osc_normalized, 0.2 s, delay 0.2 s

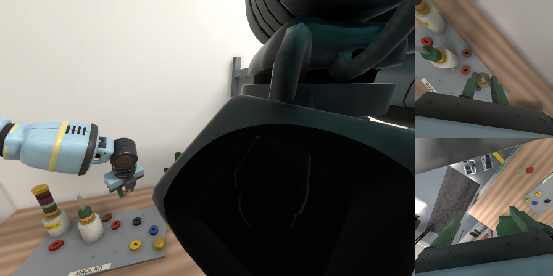R 299 13 373, 0 0 -100, 0 100 0, 110. L 487 482 147, 14 38 -91, 95 -32 2, 30. Base. Camera 196 34 523, 88 34 -34, 36 -93 0

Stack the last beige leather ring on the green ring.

[0.000, 0.000, 0.000, 0.000, 0.000, 0.000, -1.00, -0.209, 0.085, 0.167, -0.001, 0.005, 0.210, 0.67, 0.000, 0.000, 0.000]
